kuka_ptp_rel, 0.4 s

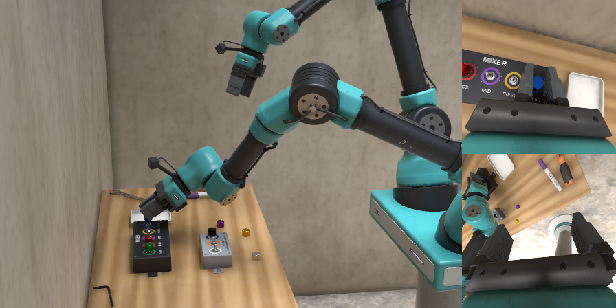R joints -5 5 119 -25 38 -131, 522 -323 319, 36 9 -93, -45 -85 -26, 94. L joints -18 63 91 -132 37 -47, 807 -71 80, 82 1 -57, 1 -100 0, 19. Camera 893 1760 839, -16 -94 -32, -99 17 -1

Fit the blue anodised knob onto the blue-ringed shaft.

L: PTP_REL {A1 0.22, A2 0.53, A3 -0.14, A4 -0.65, A5 0.19, A6 0.57}
L: GRIP(0.0)
